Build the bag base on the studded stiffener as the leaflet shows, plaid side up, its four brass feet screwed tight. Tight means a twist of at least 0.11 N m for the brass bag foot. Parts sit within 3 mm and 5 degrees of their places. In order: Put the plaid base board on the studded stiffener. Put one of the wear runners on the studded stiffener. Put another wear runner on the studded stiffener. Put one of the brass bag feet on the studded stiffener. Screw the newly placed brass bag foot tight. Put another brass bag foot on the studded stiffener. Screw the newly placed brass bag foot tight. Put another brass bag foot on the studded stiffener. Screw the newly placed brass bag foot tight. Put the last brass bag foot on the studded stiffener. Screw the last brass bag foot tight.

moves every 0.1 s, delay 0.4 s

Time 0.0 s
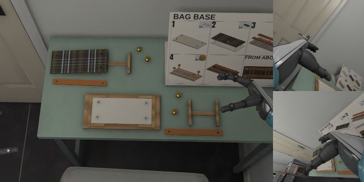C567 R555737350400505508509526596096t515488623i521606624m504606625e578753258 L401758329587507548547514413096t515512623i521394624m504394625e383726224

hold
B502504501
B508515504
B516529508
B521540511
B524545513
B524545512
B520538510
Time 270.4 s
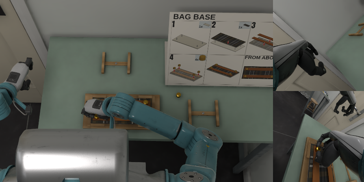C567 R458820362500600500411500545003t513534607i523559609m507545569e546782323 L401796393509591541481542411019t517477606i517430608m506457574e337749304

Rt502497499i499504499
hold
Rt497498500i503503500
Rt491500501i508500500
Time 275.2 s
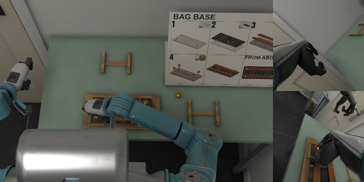C567 R458820362500600500411500545010t519530606i517565608m507545569e546782323 L401796393509591541481542411019t517477606i517430608m506457574e337749304

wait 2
R500500501t500505500i501495500
Rt500505500i500495500
R501500501i500495500
Rt500499500i501495500
Rt500501499i501497499
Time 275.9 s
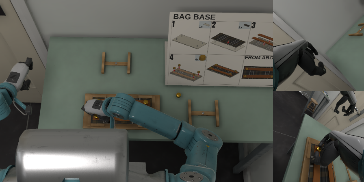C567 R458820362500600500411500545012t518528606i517566607m507544574e546782323 L401796393509591541481542411019t517477606i517430608m506457574e337749304

Rt501509495i502490494m500500497
Rt502517491i503485490
R500500500500501500500t502518490i503483489m500500497
R500500500500510500500t502519490i504481488m500500497
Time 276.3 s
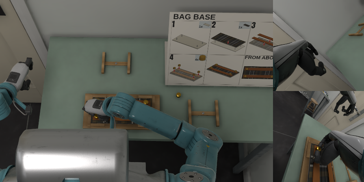C567 R458820362500600500411500545006t518531606i518561608m507544574e546781323 L401796393509591541481542411019t517477606i517430608m506457574e337749304

R501500500500519500500m500500497
R501500500500523500500m500500497
R501500501500523500500m500500497
R501500501500523500500
R501500501500524500500t506519489m500500497e486510490
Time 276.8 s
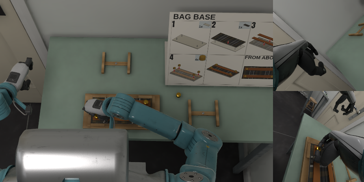C567 R459820362500600500413500550004t518533606i519561608m507544570e545782322 L401796393509591541481542411019t517477606i517430608m506457574e337749304

R501501500500524500500t506518490i503482489m500500497
R501500500500522499500
R501500500500514499500t507519489i503481488m500501498
hold
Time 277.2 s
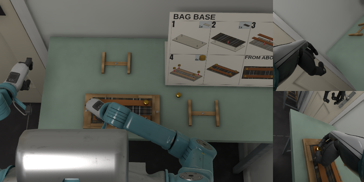C567 R459820362500600500435500576004t515533606i519560608m507544567e541788316 L401796393509591541481542411019t517477606i517430608m506457574e337749304

hold
Rt506515492i502485491
Rt502505498i500495498
Rt500499500i500501500
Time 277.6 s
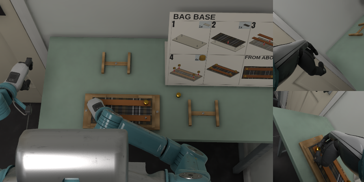C567 R459820362500600500460500591004t514533606i519560608m507544564e535791313 L401796393509591541482542411019t517477606i517430608m506457574e337749304

Rt500498500
Rt500497501i500502500
Rt500497501i500502500
Rt499496500i499504500
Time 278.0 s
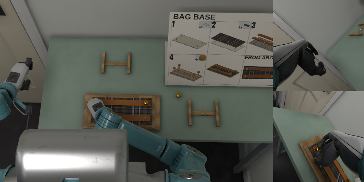C567 R459820362500600500460500592004t514533606i519560608m507545563e534791313 L401796393509591541481542411019t517477606i517430608m506457574e337749304

Rt500498499i499504499m500499501
Rt502499499m500499505
Rt503500500m500500506
Rm500500506
Rt502500500m500500506
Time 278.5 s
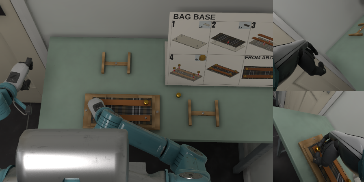C567 R459820362500600500460500592010t514529607i519563608m507545563e535791313 L401796393509591541481542411019t517477606i517430608m506457574e337749304

Ri499500500m500499505
hold
hold
R500489500t500496500i500504500
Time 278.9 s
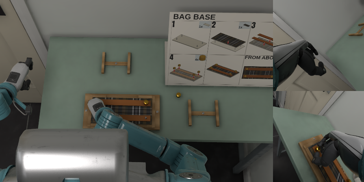C567 R459820362500600500460500592012t516528607i518566608m507544569e535791313 L401796393509591541481542411019t517477606i517430608m506457574e337749304

R501478500
R506473502502498500500
R513475504504495500500
R523483506507491500500
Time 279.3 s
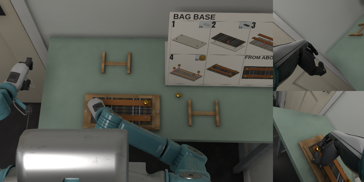C567 R459820362500600500460500592012t517528606i517566607m507543574e535791313 L401796393509591541481542411019t517477606i517430608m506457574e337749304

R531491509510488500500
R534495510511486501500
R534496510511486501500e552482491
R535496510511486500500e551478490
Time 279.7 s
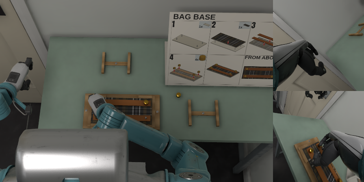C567 R462810363500600503457497590018t517524606i517570608m507543574e536789316 L401796393509591541481542411019t517477606i517430608m506457574e337749304

R535497510511486500500
R535499509511486501500
R534500510511486501500
R534502510508486500500
